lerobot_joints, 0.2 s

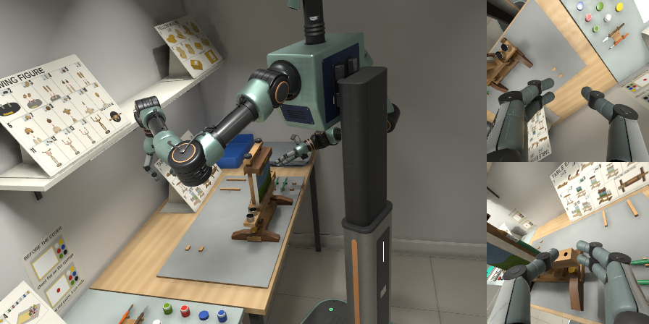R joints -25 18 97 98 -45 28, 403 -168 184, 61 72 -34, 50 -68 -54, 26, tips 0 -22 145, 12 21 147, -12 21 146. L joints 9 67 116 73 -108 -86, 409 435 417, 0 0 -100, 35 94 1, 41, tips 0 29 145, 12 -29 147, -12 -28 146. Torso joints 931. Base. Camera -661 1116 992, 64 -64 -42, -74 -65 -15
{"right_j1.pos": -24.9, "right_j2.pos": 18.3, "right_j3.pos": 96.5, "right_j4.pos": 98.4, "right_j5.pos": -44.5, "right_j6.pos": 27.5, "right_grip.pos": 21, "right_thumb_x.pos": 0.0, "right_thumb_y.pos": -22.2, "right_thumb_z.pos": 145.4, "right_index_x.pos": 11.5, "right_index_y.pos": 20.9, "right_index_z.pos": 146.6, "right_middle_x.pos": -11.5, "right_middle_y.pos": 21.3, "right_middle_z.pos": 146.1, "left_j1.pos": 9.4, "left_j2.pos": 67.0, "left_j3.pos": 115.5, "left_j4.pos": 72.6, "left_j5.pos": -108.2, "left_j6.pos": -85.7, "left_grip.pos": 32, "left_thumb_x.pos": 0.0, "left_thumb_y.pos": 29.3, "left_thumb_z.pos": 145.5, "left_index_x.pos": 11.5, "left_index_y.pos": -28.7, "left_index_z.pos": 147.0, "left_middle_x.pos": -11.5, "left_middle_y.pos": -28.1, "left_middle_z.pos": 146.2, "t1.pos": 930.8, "forward.pos": 0.0, "left.pos": 0.0, "turn_left.pos": 0.0}

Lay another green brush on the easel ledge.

{"right_j1.pos": -26.5, "right_j2.pos": 17.3, "right_j3.pos": 100.9, "right_j4.pos": 85.5, "right_j5.pos": -39.7, "right_j6.pos": 44.6, "right_grip.pos": 21, "right_thumb_x.pos": 0.0, "right_thumb_y.pos": -22.3, "right_thumb_z.pos": 145.3, "right_index_x.pos": 11.5, "right_index_y.pos": 20.3, "right_index_z.pos": 146.5, "right_middle_x.pos": -11.5, "right_middle_y.pos": 21.4, "right_middle_z.pos": 146.1, "left_j1.pos": 9.4, "left_j2.pos": 66.9, "left_j3.pos": 115.5, "left_j4.pos": 72.5, "left_j5.pos": -108.2, "left_j6.pos": -85.8, "left_grip.pos": 33, "left_thumb_x.pos": 0.0, "left_thumb_y.pos": 29.4, "left_thumb_z.pos": 145.4, "left_index_x.pos": 11.5, "left_index_y.pos": -29.0, "left_index_z.pos": 146.7, "left_middle_x.pos": -11.5, "left_middle_y.pos": -28.2, "left_middle_z.pos": 146.1, "t1.pos": 930.8, "forward.pos": 0.0, "left.pos": 0.0, "turn_left.pos": 0.0}
